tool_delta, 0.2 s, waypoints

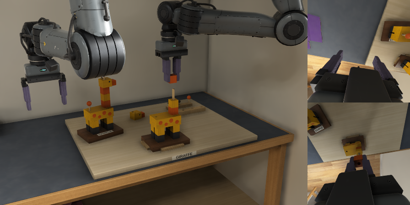R 53 278 1061, 0 100 0, 91 0 41, 24. L -336 322 954, 0 100 0, 90 0 44, 94. Base. Camera 522, -1 33 95, 100 2 0

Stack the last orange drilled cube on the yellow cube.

R492500506500500500491 B500500500
